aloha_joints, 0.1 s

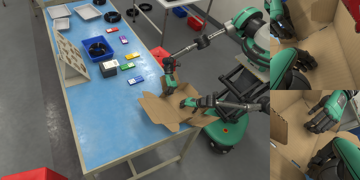R joints 61 18 -40 51 79 -71 -91, 639 -100 800, 29 7 -96, -10 99 4, 0, tips 15 37 124, 22 50 125, 4 51 124, -12 51 122, -28 50 110. L joints 47 20 -40 73 63 -68 -45, 564 53 767, 1 0 -100, -34 94 -1, 56, tips 15 -11 124, 21 -82 125, 4 -82 125, -12 -84 122, -28 -86 109. Torso joints 235. Base. Camera 1191 566 1794, -26 -59 -76, -92 39 1
[0.827, 0.343, -0.698, 1.280, 1.097, -1.179, -0.781, 0.59, 0.015, -0.011, 0.124, 0.021, -0.082, 0.125, 0.004, -0.082, 0.125, -0.012, -0.084, 0.122, -0.028, -0.086, 0.109, 1.065, 0.308, -0.706, 0.886, 1.377, -1.235, -1.585, 0.00, 0.015, 0.037, 0.124, 0.022, 0.050, 0.125, 0.004, 0.051, 0.124, -0.012, 0.051, 0.122, -0.028, 0.050, 0.110, 0.235, 0.000, 0.000, 0.000]

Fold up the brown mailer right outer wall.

[0.815, 0.340, -0.699, 1.262, 1.102, -1.166, -0.802, 0.57, 0.015, -0.013, 0.124, 0.021, -0.082, 0.125, 0.004, -0.082, 0.125, -0.012, -0.084, 0.122, -0.028, -0.086, 0.109, 1.027, 0.340, -0.728, 0.994, 1.320, -1.185, -1.490, 0.00, 0.017, 0.055, 0.118, 0.020, 0.042, 0.122, 0.005, 0.050, 0.124, -0.012, 0.048, 0.121, -0.027, 0.049, 0.109, 0.235, 0.000, 0.000, 0.000]
